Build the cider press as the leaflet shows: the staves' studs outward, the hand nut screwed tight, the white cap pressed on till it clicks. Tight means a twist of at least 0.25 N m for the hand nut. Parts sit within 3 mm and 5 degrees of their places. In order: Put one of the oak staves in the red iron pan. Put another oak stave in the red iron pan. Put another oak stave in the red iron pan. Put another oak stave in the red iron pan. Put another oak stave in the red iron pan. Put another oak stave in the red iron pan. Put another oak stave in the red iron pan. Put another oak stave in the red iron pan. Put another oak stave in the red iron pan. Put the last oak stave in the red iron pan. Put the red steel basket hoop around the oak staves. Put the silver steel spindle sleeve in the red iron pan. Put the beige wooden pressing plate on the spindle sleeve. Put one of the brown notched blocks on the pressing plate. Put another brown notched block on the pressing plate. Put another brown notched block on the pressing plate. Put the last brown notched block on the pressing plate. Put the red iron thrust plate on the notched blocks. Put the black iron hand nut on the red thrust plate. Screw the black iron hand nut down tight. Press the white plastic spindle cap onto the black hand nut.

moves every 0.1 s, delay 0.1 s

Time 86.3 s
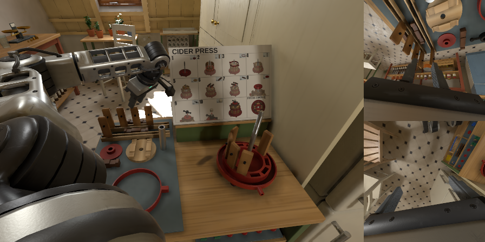C537 R610531223500600500439500579110e584484156 L457584388452584525454500411034e424536334 E552537

L452515508501475502500
L454514507500476502500
L458514506500478502500
L463514505500480502500
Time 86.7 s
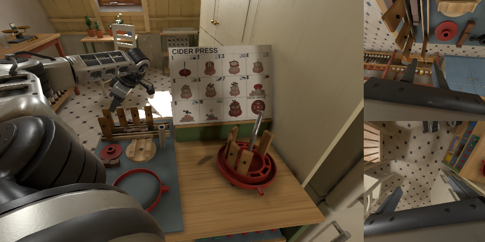C537 R610531223500600500439500579110e584484156 L435590392444583505491499400034e422537332 E552537

L471515504501485501500
L481516503501491501500
L489513501500496501500
L496506500
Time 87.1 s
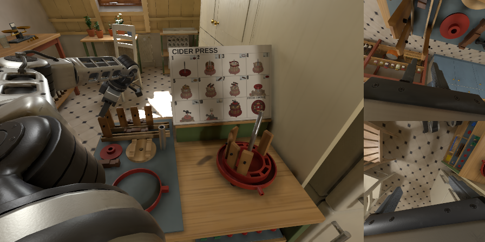C537 R610531223500600500439500579110e584484156 L424597393443582494511500401034e424536334 E552537

hold
hold
hold
L498508501
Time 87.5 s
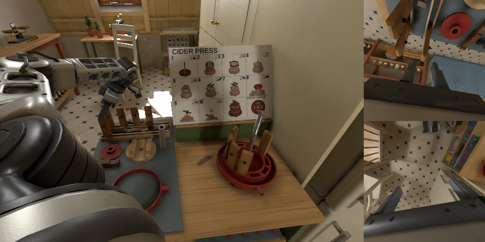C537 R610531223500600500439500579110e584484156 L423598393443582493511500401034e424536334 E552537

L496516501500501499500
L495518500
L495516500
L497512500
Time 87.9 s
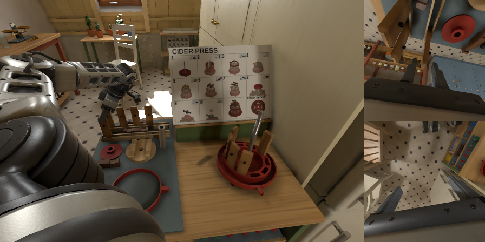C537 R610531223500600500439500579110e584484156 L422604393443582494510500401034e425536334 E552537

L498509500
hold
L499501500500500500466
L500500500
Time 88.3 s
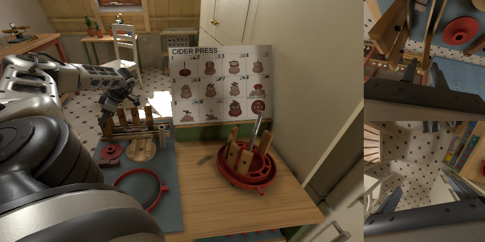C537 R610531223500600500439500579110e584484156 L421608393443582494510500401032e426536335 E552537

hold
hold
L500498500
L500486500
L502473499501498499500
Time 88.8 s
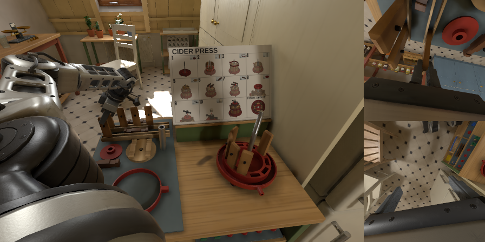C537 R610531223500600500439500579110e584484156 L421607393443582494510500401011e426536335 E552537

L511466497501491495500
L524466494502483491500
L540476492503477488500
L552487491505474486500
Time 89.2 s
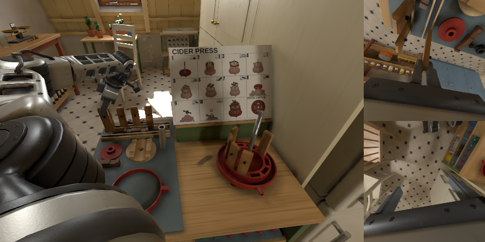C537 R610531223500600500439500579110e584484156 L426594392451587489524501403011e424536333 E552537

L557491491507472487500
L558491491508470488500
L556488491508468489500
L552485491509467491500
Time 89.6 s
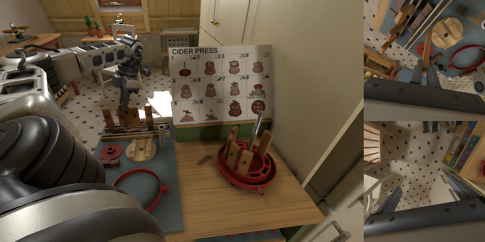C537 R610531223500600500439500579110e584484156 L450589388476595482562501422011e427534335 E552537

L547483490508466493500
L543481488506465496500
L540481487503464498500
L539482485500464499500
